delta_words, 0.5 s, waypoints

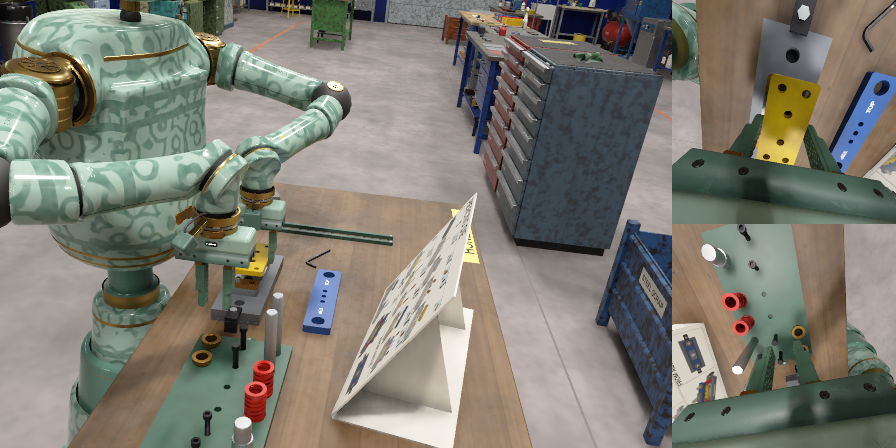R -145 499 780, -1 100 -1, -99 -1 11, 27. L -118 579 1081, 1 100 -1, 100 -1 -10, 56. Base. Camera 663, 4 42 91, 100 -9 0

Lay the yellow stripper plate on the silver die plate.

R right 0 L left 8 down 7 near 1 tipleft 1 close 10
